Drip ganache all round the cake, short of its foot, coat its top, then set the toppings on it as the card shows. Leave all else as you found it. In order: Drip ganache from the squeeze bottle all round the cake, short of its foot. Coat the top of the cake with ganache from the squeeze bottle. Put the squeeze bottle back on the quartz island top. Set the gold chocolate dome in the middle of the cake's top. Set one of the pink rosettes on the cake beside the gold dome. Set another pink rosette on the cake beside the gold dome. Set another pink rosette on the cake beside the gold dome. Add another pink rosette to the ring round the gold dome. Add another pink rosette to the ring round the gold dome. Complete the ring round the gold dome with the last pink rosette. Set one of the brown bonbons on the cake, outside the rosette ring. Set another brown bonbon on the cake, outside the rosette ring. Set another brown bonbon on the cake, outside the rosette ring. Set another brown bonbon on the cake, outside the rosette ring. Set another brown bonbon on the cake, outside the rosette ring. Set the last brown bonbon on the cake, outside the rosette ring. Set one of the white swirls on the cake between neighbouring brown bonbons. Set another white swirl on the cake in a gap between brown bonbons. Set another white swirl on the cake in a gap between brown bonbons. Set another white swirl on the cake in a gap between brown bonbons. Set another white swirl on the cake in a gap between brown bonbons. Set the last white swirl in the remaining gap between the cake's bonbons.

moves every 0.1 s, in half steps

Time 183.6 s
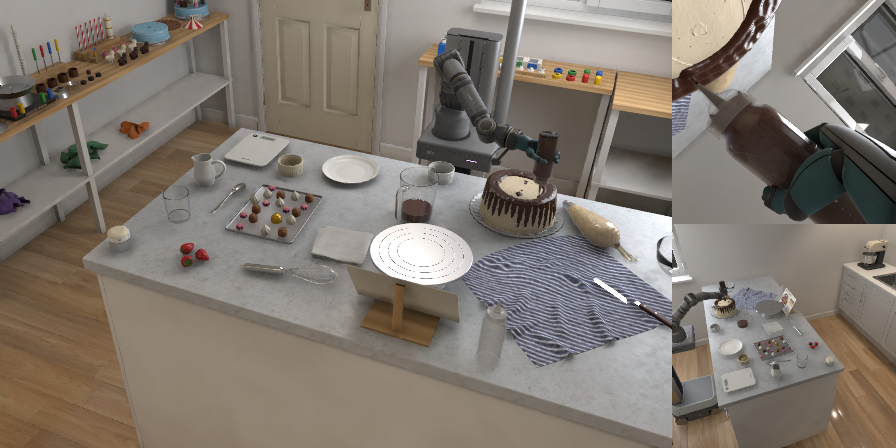C535 R655731664528504404596500528023t513522602i517561603m503554603e594701772

R449498479
R447498484
R448498490
R450498496
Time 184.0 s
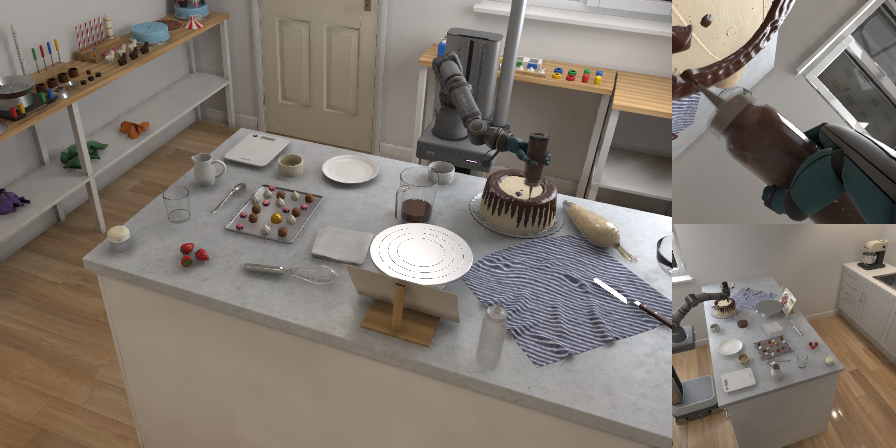C535 R647731661528504404596500528023t513522602i517561603m503554603e593703771

R462498499
hold
hold
hold
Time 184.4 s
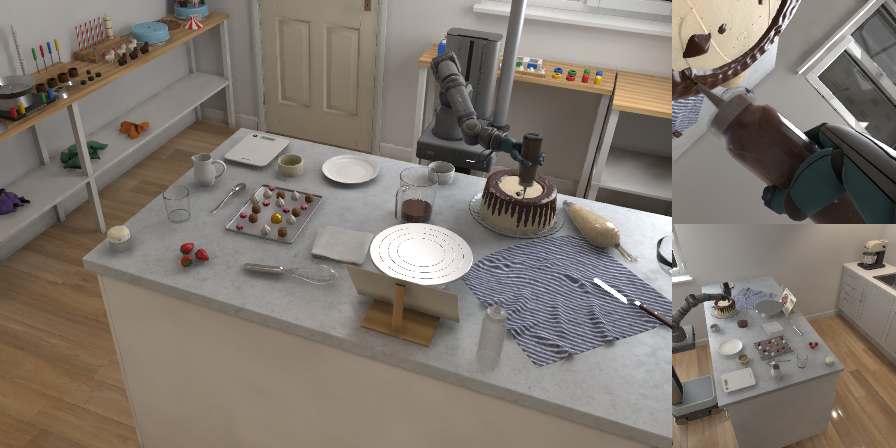C535 R643731661528504404596500528023t513522602i517561603m503554603e592703772

hold
R492496506t502522494i500490500m500496499
R486496508t501516497i500494501m500498500
R486498508t501512498i500496501m500499500
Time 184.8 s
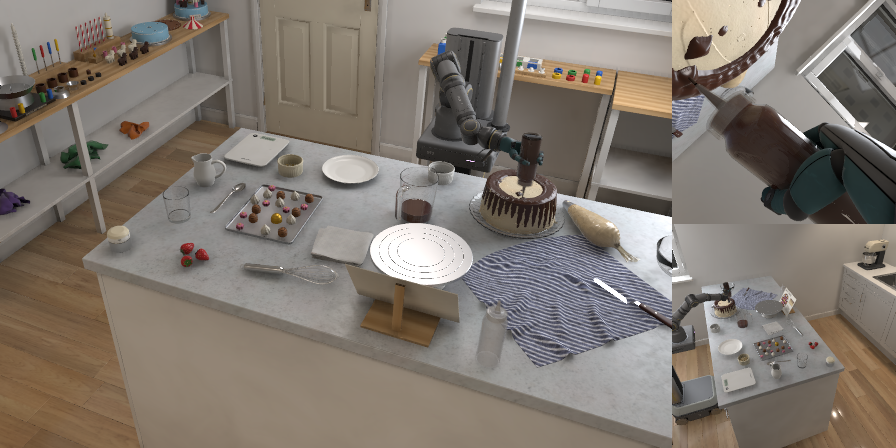C535 R642731662528504404596500528026t512520603i517564604m503554604e591702772

R489498505t501510498i500495500m500499500
Rt501510499i500496500m500499500
Rt500508499i500497500m501500500
Rt500507499
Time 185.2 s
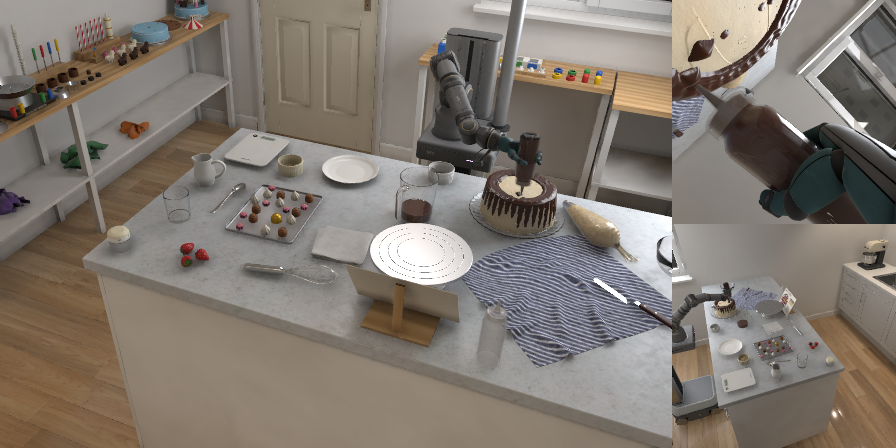C535 R642731662528504404596500528029t513518604i518565605m504556604e591702773

Ri500497500
R495498502t500511499i500495500m500499500
R478498510t502522494i499488498m499495498
R461498520t503532488i499480496m500491497
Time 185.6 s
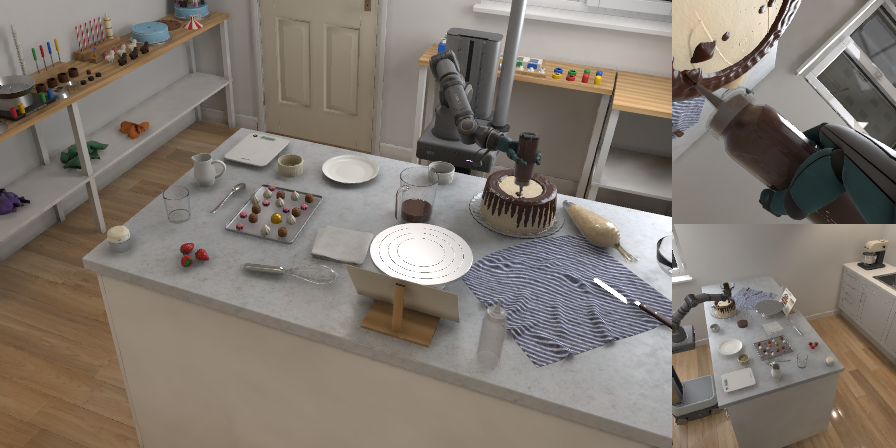C535 R640731662528504404596500528027t513520603i518564604m504555604e591702773

R451498533t503532488
R450498544t503529489
R458498554m500492497
R465498559
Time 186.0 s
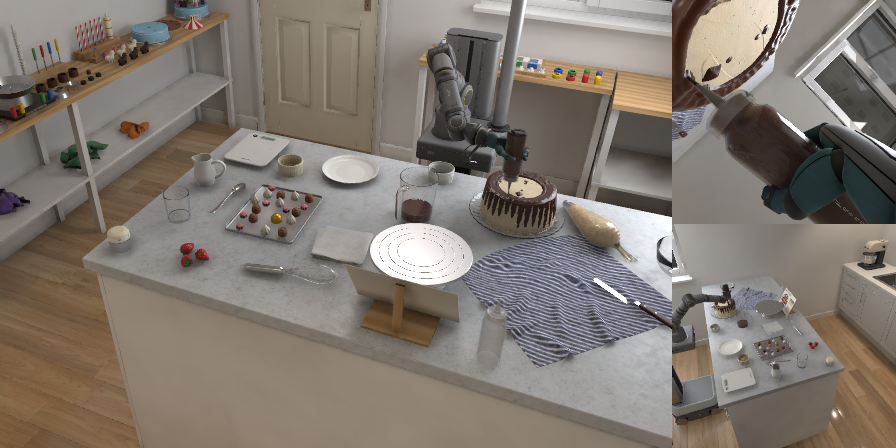C535 R633731669528504404596500528023t513522603i518562604m504554603e588698778

R474498564e492468550
R479498566
R488498567
R496498565
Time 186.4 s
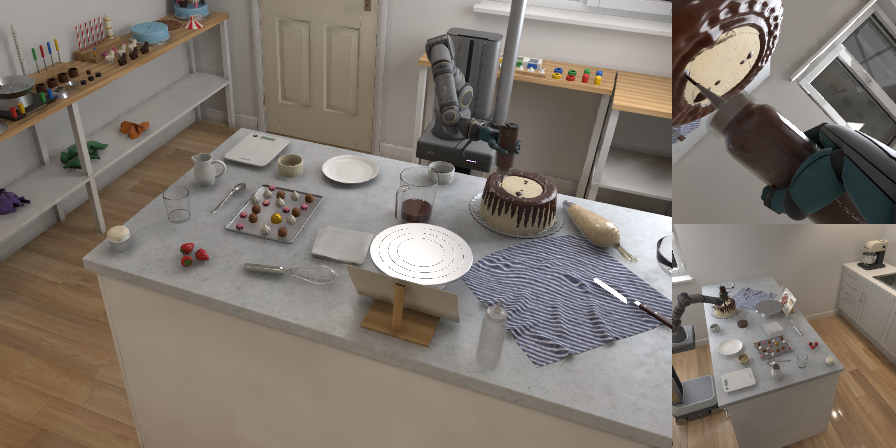C535 R630731679528504404596500528023t513522603i518562604m504554603e588693786

R509500564
R518500560
R528500558
R536498552
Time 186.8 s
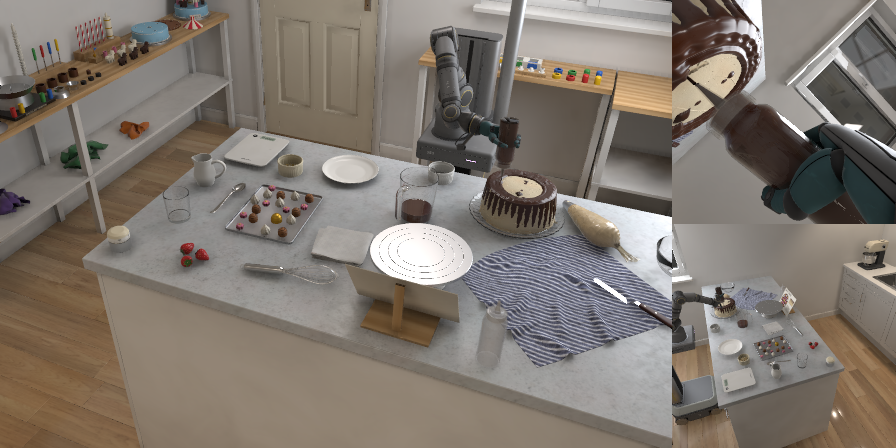C535 R633731689528504404596500528023t513522603i518562604m504554603e592688793

R542498545
R548498538
R552498527
R554500518
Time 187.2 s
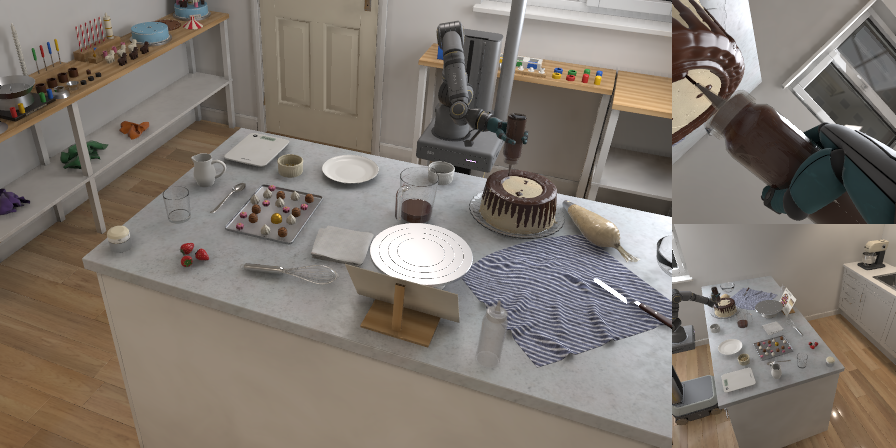C535 R641731694528504404596500528023t513522603i518562604m504554603e597685798

R558500507
R558500498
R556498488
R553498481
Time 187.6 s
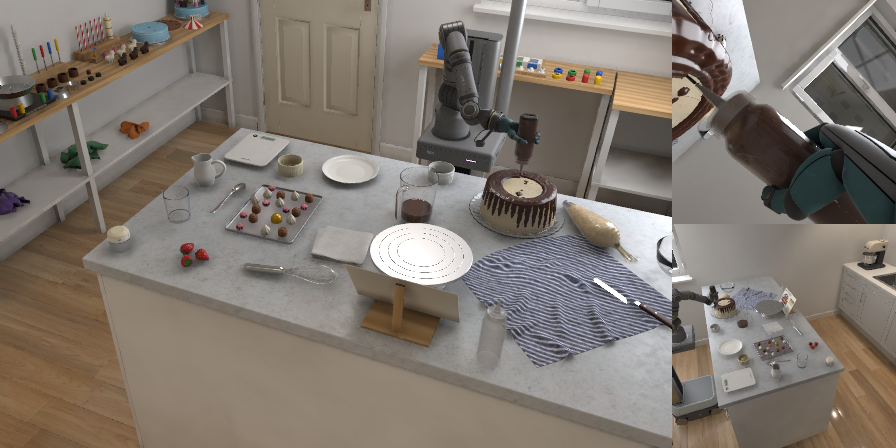C535 R650731694528504404596500528023t513522603i518562604m504554603e599684797

R550498475
R546498471
R542498466
R538498461
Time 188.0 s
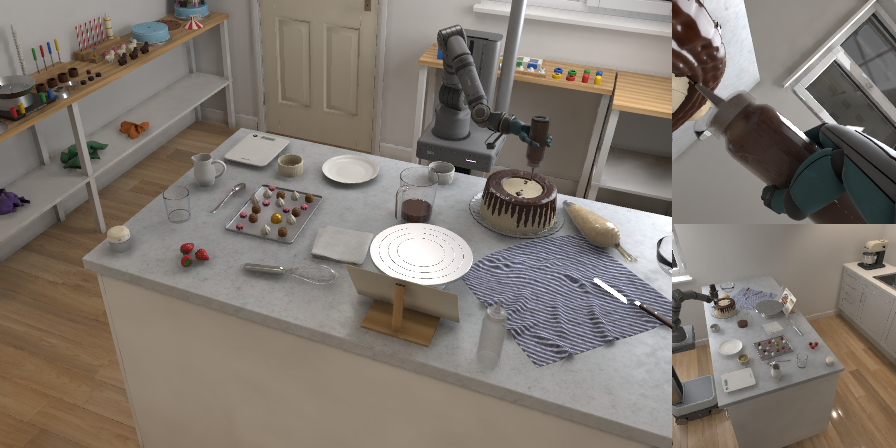C535 R657731689528504404596500528023t513522603i518562604m504554603e598687792

R530498458
R524500454
R516500451
R508498450
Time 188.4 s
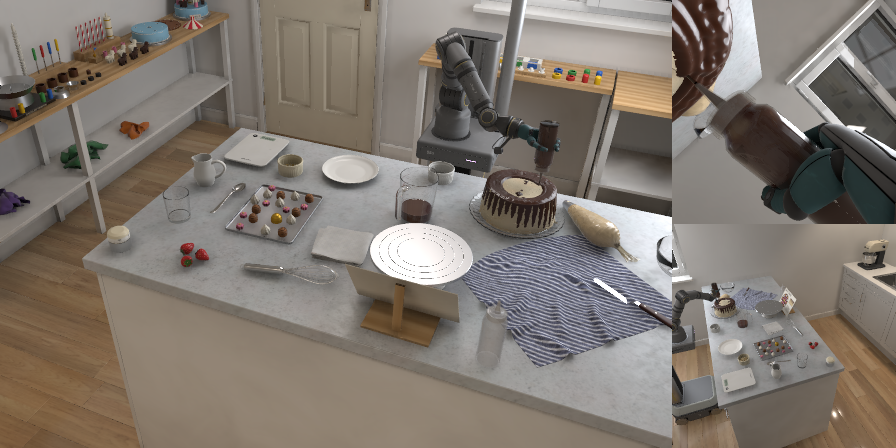C535 R661731682528504404596500528023t513522603i518562604m504554603e596691785

R500498450
R494498452
R493498466
R494498481
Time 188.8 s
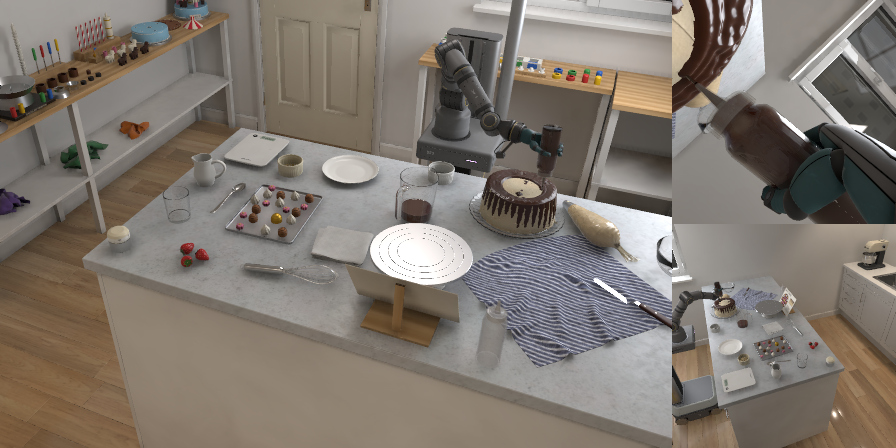C535 R661731675528504404596500528023t513522603i518562604m504554603e595695779

hold
hold
hold
R493498494t502526491i499486497m500495498
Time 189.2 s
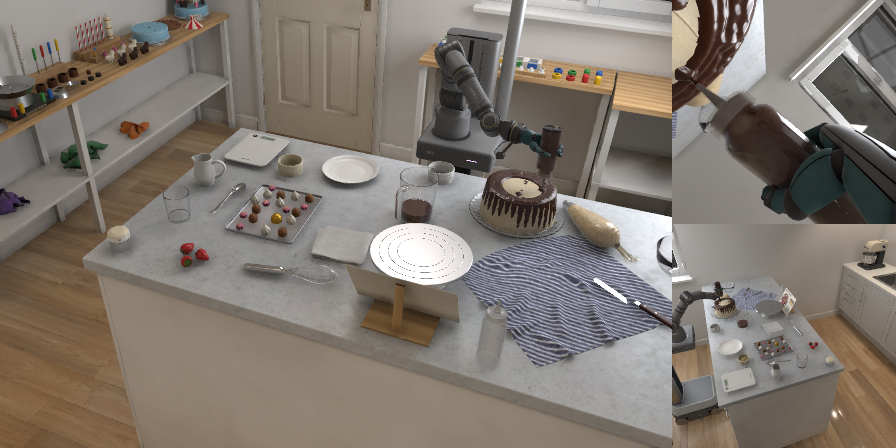C535 R661731674528504404596500528023t513522603i518562604m504554603e595695779

R489498490t501519495i500490499m500497500
R488498488t501514497i500494500m500499500
R492498492t501511499i500496501m500500501
Rt500509499i500497501
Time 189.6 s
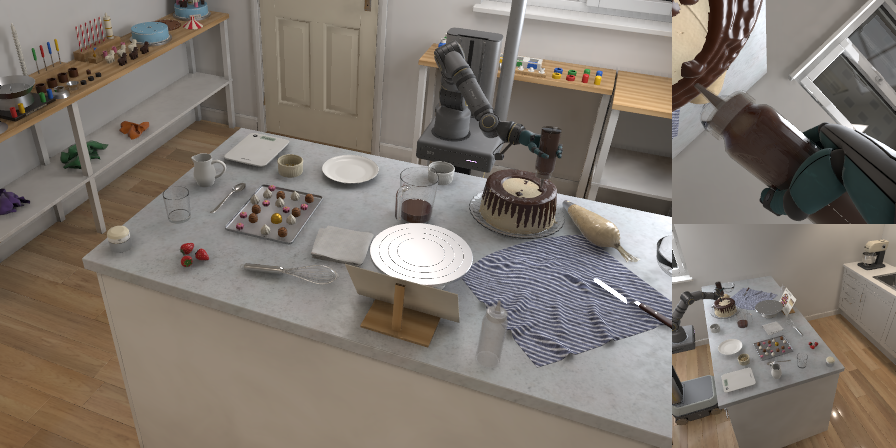C535 R660731673528504404596500528028t513519604i518564605m504555604e595696778

Rt500509499i500497500m499500500
Rt500509499i500497500
Rt501508499
R497498497t501511498i499495500m500499500
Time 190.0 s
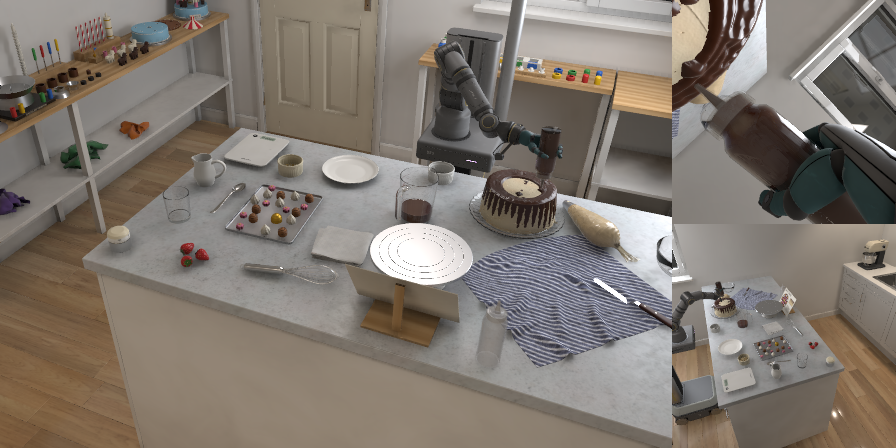C535 R660731673528504404596500528030t513518604i518565605m503556604e595696778

R487496482t502522494i499487498m501495499
R476496465t503533488i499480495m501491497
R461496456i499480495
R450498457
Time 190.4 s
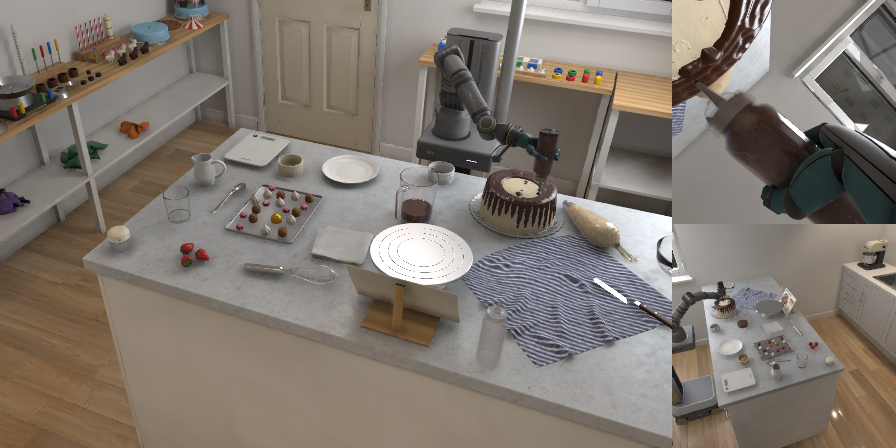C535 R656731668528504404596500528023t513522603i518561603m504554604e594698775

R441498467t502528490i499484497
R434500475
R431498487
R431498498
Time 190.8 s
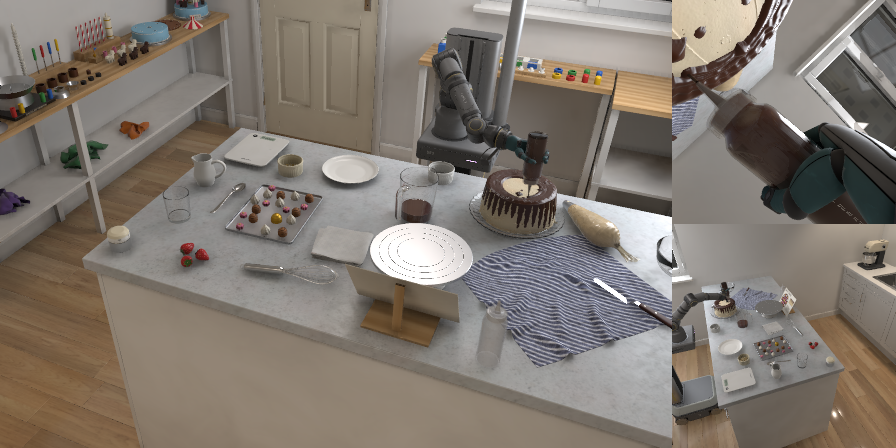C535 R646731664528504404596500528023t513522603i517561603m504554604e593701773

R434498510e474496516
R437498521
R445498533
R452498545
